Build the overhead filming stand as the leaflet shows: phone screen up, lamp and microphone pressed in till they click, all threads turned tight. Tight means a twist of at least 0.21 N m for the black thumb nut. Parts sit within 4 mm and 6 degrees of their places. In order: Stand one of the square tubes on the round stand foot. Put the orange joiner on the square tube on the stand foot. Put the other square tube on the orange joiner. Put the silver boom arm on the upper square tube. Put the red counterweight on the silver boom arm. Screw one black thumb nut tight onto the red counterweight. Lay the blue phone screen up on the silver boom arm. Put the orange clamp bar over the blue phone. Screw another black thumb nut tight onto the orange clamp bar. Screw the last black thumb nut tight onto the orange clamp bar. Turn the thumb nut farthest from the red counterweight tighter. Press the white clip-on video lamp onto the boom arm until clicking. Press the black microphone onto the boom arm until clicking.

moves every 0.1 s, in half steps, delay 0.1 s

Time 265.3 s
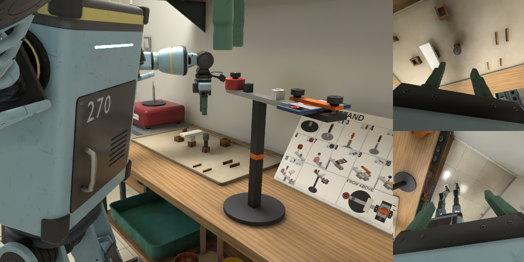C516 R512505358500600501477501403110e468486307 L509581598500600500515500401056e435525575

L469548554500462500500
L468548555500462500500
L471550555500464500500
L471550555500464500500e506520497
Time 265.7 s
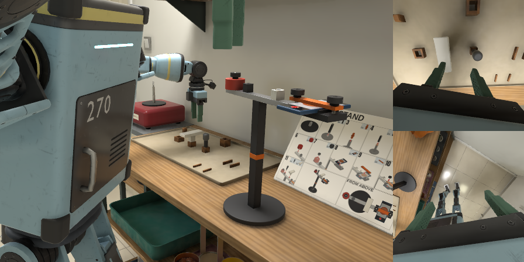C516 R512505358500600501477501403110e468485307 L502592610500600500542500409056e433527574

L474546549503466499500
L477540540502472501500
L486524524500484500500
hold
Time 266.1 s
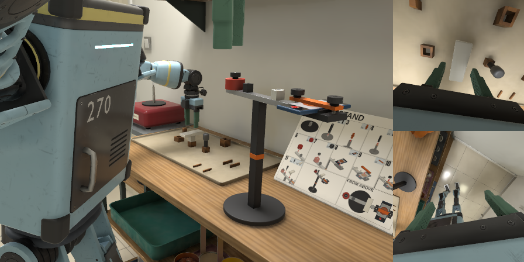C516 R512504358500600500477501403110e468486307 L497601620500600500561500421056e436530574

hold
hold
L504514493
L505528487500498500500
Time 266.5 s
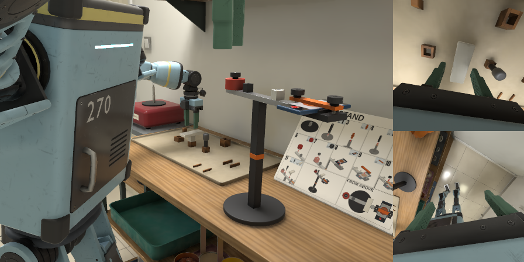C516 R512505358500600500477500403110e468485307 L497601620500600500562500421056e436530574

L503532490
L502530497
L503528499
L500528500
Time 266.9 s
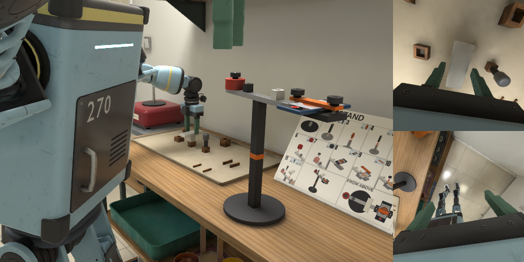C516 R512505358500600500477500403110e468486307 L497608618500600500563500422056e437532574

L500530500
L500530500
L500528500
L500526500
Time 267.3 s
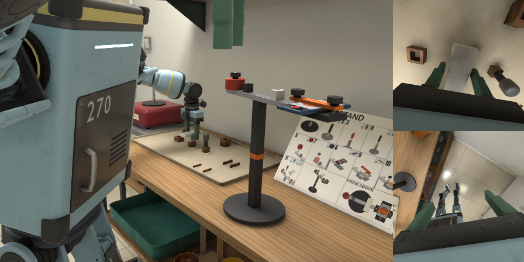C516 R512505358500600500477500403110e468486307 L497615618500600500563500422056e439534574

L500518500
hold
hold
hold
L500500500500500500460
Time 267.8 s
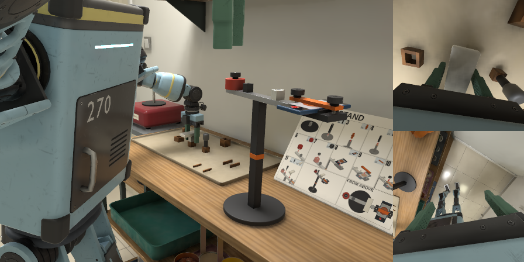C516 R512505358500600500477500403110e468485307 L498618618500600500563500422056e440535573

L500500500500500500460
L500500500500500500460
L500500500500500500460
hold
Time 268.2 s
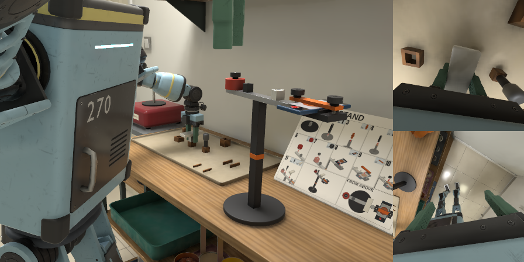C516 R512505358500600500477500403110e468486307 L497618618500600500563500422039e440535573

hold
L500486500
L500464500
L498448499500506500500
L498442499500514500500e481484501
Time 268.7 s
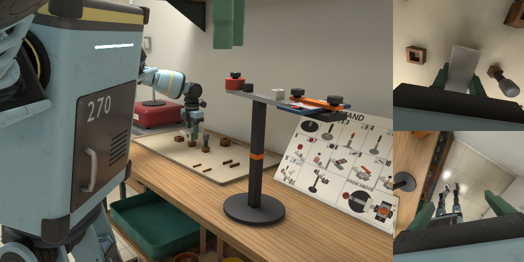C516 R512505359500600500477500403110e468486307 L498613618501600500562500422039e439534574

L501438494500522500500e481486501
L504436489500530500500e483482502
L509436480500536500500e485478503
L512438472501538503500e487484499
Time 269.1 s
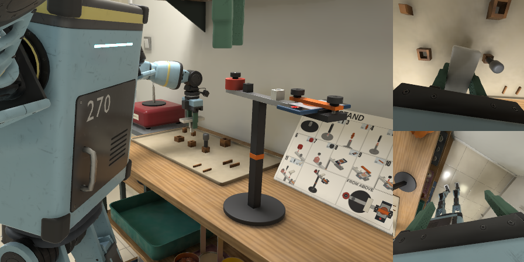C516 R512504358500600500477500403110e468485307 L498599616501600500546500411039e434530574

L516436465500538500500
L518438462500538500500
L522436455500538500500
L522440450499538502500
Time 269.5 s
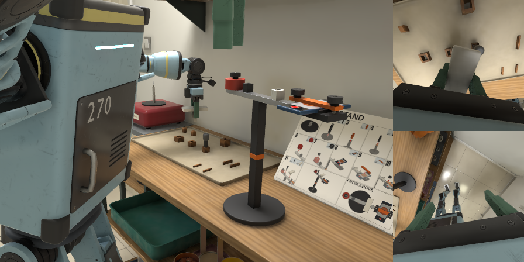C516 R512504358500600500477500403110e469486307 L502586608501600501519501402039e431526574

L525440445499538502500
L528440440500538500500e505494503
L529442438500536500500e511498504
L530444436497536501500e518494506
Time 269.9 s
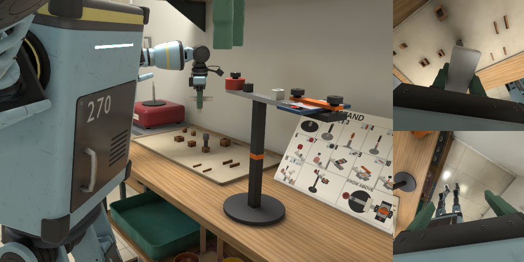C516 R512504358500600500477500403110e468486307 L507572596501600501491501400039e431523574

L532446433499538502500e524486507
L534446429500538500500e524474507
L535446428500538500500e530468508
L534448425499538502500e537464508
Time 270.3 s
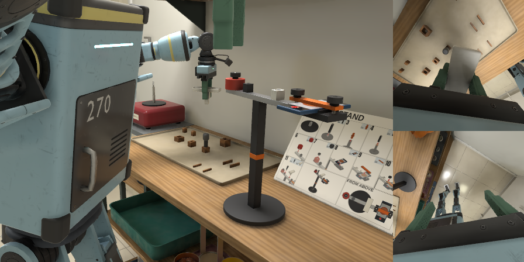C516 R512505358500600500477500403110e468485307 L514561581501600501463501407039e436520576

L535450423499536502500e544472507
L537454424498536499500
L537452424498538499500
L538454423499538502500
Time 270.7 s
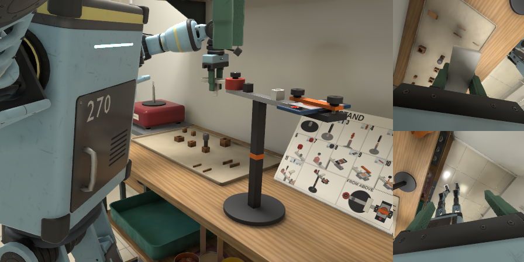C516 R512504358500600500477500403110e468485307 L522549562501600500436500423039e448514577

L538458423500538500500
L538460423500538500500
L536460422500538500500
L536462422500538500500
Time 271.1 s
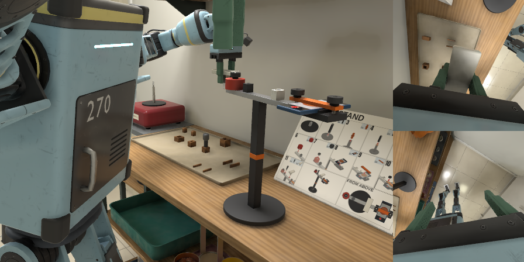C516 R512505358500600500477500403110e468485307 L529541548500600500419500441039e459512577

L535464423498536499500
L535466423497536501500
L534470425499538502500
L534472425500538500500
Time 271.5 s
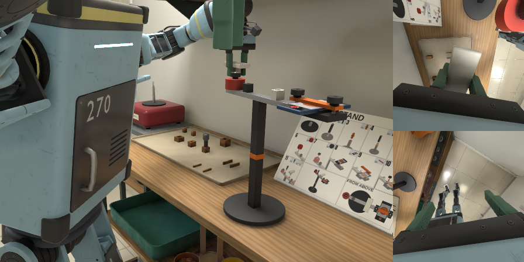C516 R512505358500600500477500403110e468485307 L536533531500600499406500466039e476509573

L531474426500538500500e569478468
L531474426500538500500
L529476426500536500500
L526482427500536500500
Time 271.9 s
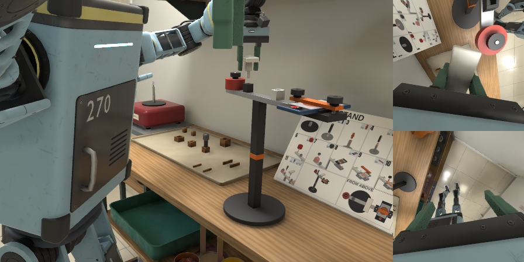C516 R512504358500600500477500403110e468485307 L543527515500600500400500494039e491505566

L527482430498538499500
L525484429498538499500e549476459
L522488430500538500500e539462460
L519490430500538500500e535458460
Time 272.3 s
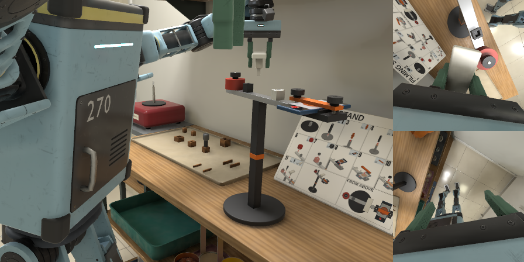C516 R512505358500600500477500403110e468485307 L548524499499600500402500522039e504501557

L517490431498536499500e533464459
L514496432500536500500e534476457
L511494433500538500500
L509498433500538500500
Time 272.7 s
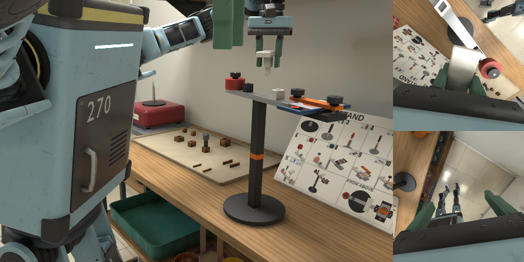C516 R512504358500600500477500403110e468486307 L551522484499600500412499548039e511493548

L508504435498538499500e527480458
L506504434498538499500e521476459
L500506436500538500500e523484456
L497508433500538500500
